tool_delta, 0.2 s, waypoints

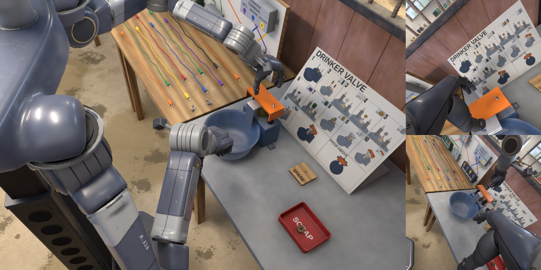R 15 745 531, 0 100 0, 52 0 85, 96, tips 16 -12 123, 24 105 124, 6 106 126, -10 40 66, -21 40 59. L 206 748 809, 2 100 -3, -88 1 -48, 67, tips 15 -5 124, 24 -87 125, 6 -87 125, -10 -42 59, -22 -40 53. Base. Camera 978, 0 78 63, 100 1 0

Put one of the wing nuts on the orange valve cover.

R500500500t500500501i500500500m500500500r500500499l500500499 L488505461499499500499t500500500i500499500m500500500r500501504l501501504 B500500500
